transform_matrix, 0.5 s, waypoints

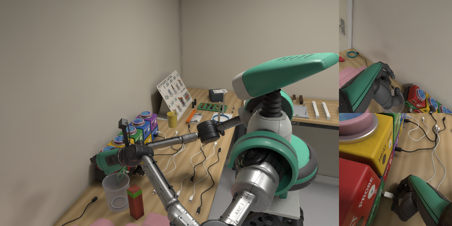R 639 -40 21, 44 35 -83, -10 -90 -43, 0, tips 16 37 107, 19 52 108, 7 45 62, -11 43 56, -22 42 51. L 546 241 357, 50 -73 -46, -76 -63 17, 15, tips 18 -26 107, 17 -68 107, 6 -43 74, -10 -40 67, -21 -39 60. Base. Camera 30 893 895, 34 -84 -43, -93 -36 -4
right matrix: 0.894 -0.101 0.436 0.639 -0.270 -0.898 0.348 -0.040 0.356 -0.429 -0.830 0.021; gripper: 0.000; thumb: 0.016 0.037 0.107; index: 0.019 0.052 0.108; middle: 0.007 0.045 0.062; ring: -0.011 0.043 0.056; little: -0.022 0.042 0.051
left matrix: 0.419 -0.757 0.502 0.546 -0.262 -0.630 -0.731 0.241 0.869 0.175 -0.462 0.357; gripper: 0.015; thumb: 0.018 -0.026 0.107; index: 0.017 -0.068 0.107; middle: 0.006 -0.043 0.074; ring: -0.010 -0.040 0.067; little: -0.021 -0.039 0.060
base: 0.000 0.000 0.000

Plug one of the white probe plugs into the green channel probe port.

right matrix: 0.894 -0.098 0.437 0.645 -0.270 -0.897 0.350 -0.041 0.358 -0.430 -0.829 0.026; thumb: 0.019 0.052 0.099; index: 0.022 0.039 0.099; ring: -0.010 0.043 0.056
left matrix: 0.419 -0.757 0.501 0.546 -0.262 -0.630 -0.731 0.241 0.869 0.175 -0.463 0.357; little: -0.021 -0.040 0.059
